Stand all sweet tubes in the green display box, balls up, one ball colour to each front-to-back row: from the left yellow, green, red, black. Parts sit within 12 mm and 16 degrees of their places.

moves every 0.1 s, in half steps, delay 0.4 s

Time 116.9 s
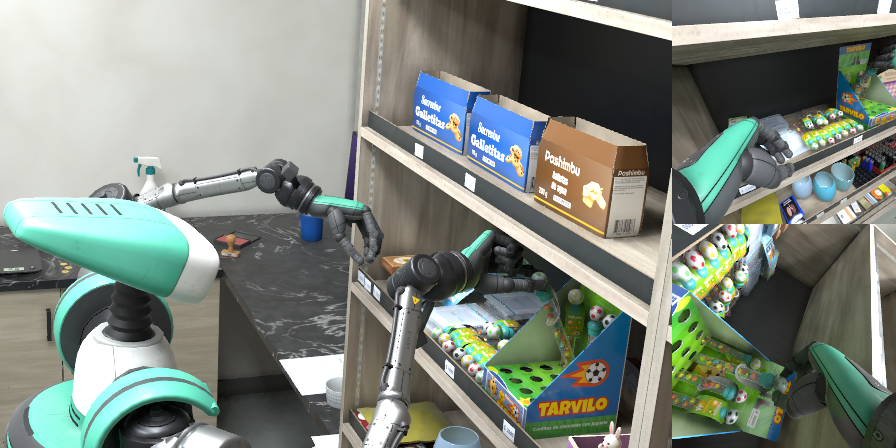C518 R582635621599514502500488599009t515531624i515565626m507545563r490543556l478542551e516673527 L522657699537580454407530478005t515463625i521443625m504443625r487443622l472440609e405655736

R497512499
R499512498
R500512500
R498514501
R498514501
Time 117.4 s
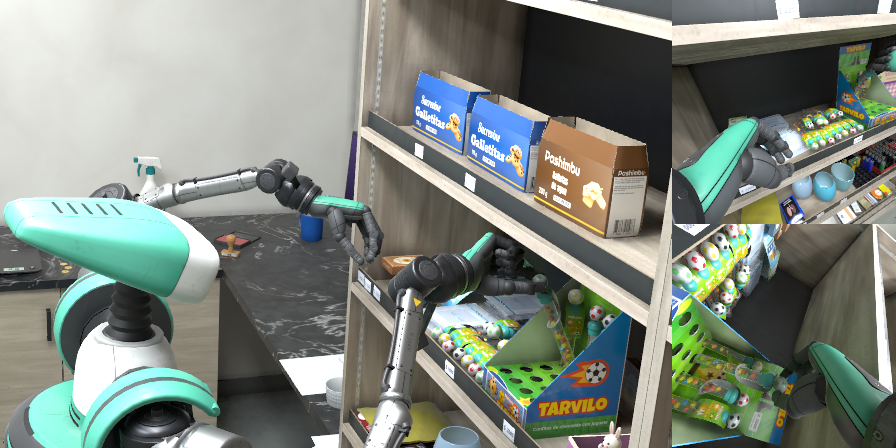C518 R583637622599514502500488599009t515531624i515565626m507545563r490543556l478542551e516674528 L522657699537580454407530478005t515463625i521443625m504443625r487443622l472440609e405655736

hold
R500502500
hold
hold
hold
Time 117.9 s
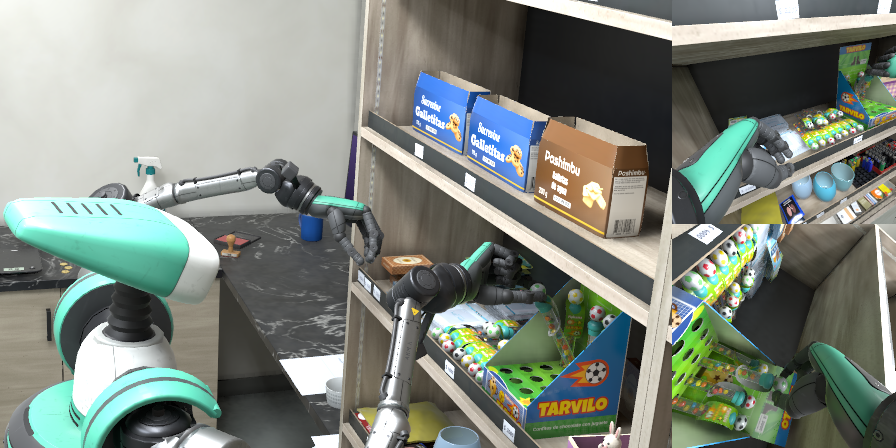C518 R582640622599514502500488599009t515531624i515565626m507545563r490543556l478542551e515676527 L522657699537580454407530478005t515463625i521443625m504443625r487443622l472440609e405655736

hold
R499500498
Rt500507498l501500501
hold
hold
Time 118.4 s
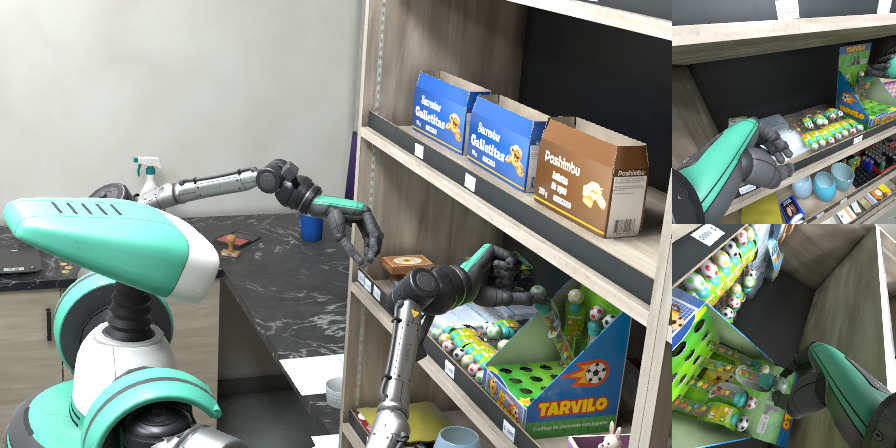C518 R582641622599514502500488599009t515531624i515565626m507545563r490543556l478542551e515676527 L522657699537580454407530478005t515463625i521443625m504443625r487443622l472440609e405655736

R505498502498496501500
R516494501496490502500
R527492500493484503500
R538488500489478505500
R543488501489474505500
R546490502490474507500
R542498504493476508500
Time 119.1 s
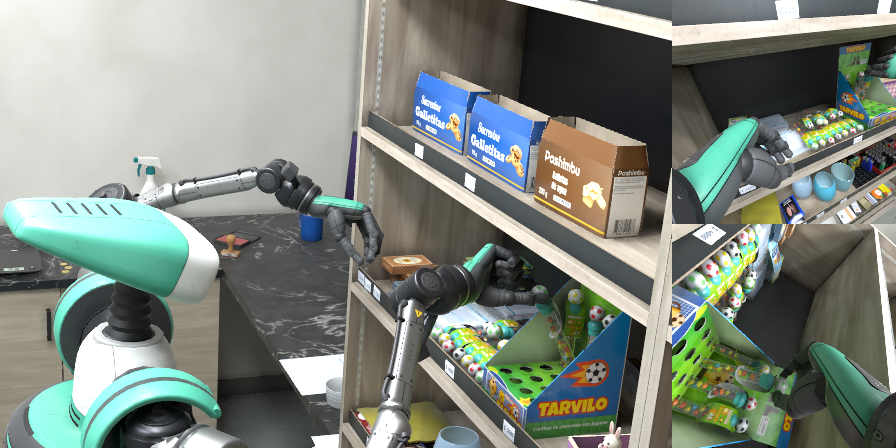C518 R584640622599515505497489599010t515530624i515564626m507545563r490543556l478542551e515676527 L522657699537580454407530478005t515463625i521443625m504443625r487443622l472440609e405655736

R537508507494480510500
R530522508495488509500
R528532507496496506500
R520530504497498504500t502505499
R512526503
